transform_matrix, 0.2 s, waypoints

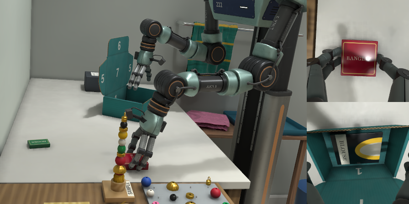R 335 -239 914, 6 -4 -100, 72 70 2, 126, tips 0 -99 128, 12 99 131, -12 98 131. L 573 216 821, 34 -8 -94, -23 -97 0, 69, tips 0 46 145, 12 -40 147, -12 -40 147. Base. Camera 1041 1107 1270, -48 -84 -27, -88 47 11
right matrix: -0.693 0.718 0.062 0.335 0.718 0.695 -0.038 -0.239 -0.070 0.018 -0.997 0.914; gripper: 0.126; thumb: 0.000 -0.099 0.128; index: 0.012 0.099 0.131; middle: -0.012 0.098 0.131
left matrix: 0.912 -0.233 0.337 0.573 -0.218 -0.973 -0.081 0.216 0.347 0.001 -0.938 0.821; gripper: 0.069; thumb: 0.000 0.046 0.145; index: 0.012 -0.040 0.147; middle: -0.012 -0.040 0.147
base: 0.000 0.000 0.000

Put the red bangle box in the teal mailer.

right matrix: -0.693 0.718 0.061 0.335 0.718 0.695 -0.038 -0.239 -0.070 0.018 -0.997 0.914; index: 0.012 0.100 0.130; middle: -0.012 0.099 0.130
left matrix: 0.912 -0.233 0.337 0.573 -0.218 -0.973 -0.082 0.216 0.347 0.002 -0.938 0.827; gripper: 0.055; thumb: 0.000 0.035 0.144; index: 0.012 -0.031 0.146; middle: -0.012 -0.031 0.146
